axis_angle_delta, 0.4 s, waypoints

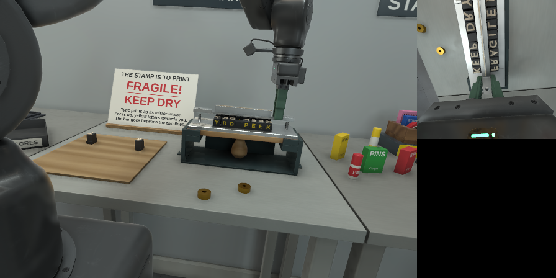R 551 -322 127, 0 1 -100, 100 -4 0, 18. Base. Camera -85 -207 251, 95 8 -31, 10 -99 6

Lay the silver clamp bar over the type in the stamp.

position: 0.0 -0.1 -0.8; rotation: 0.90 -0.43 0.03 0.1; gripper: 0.9
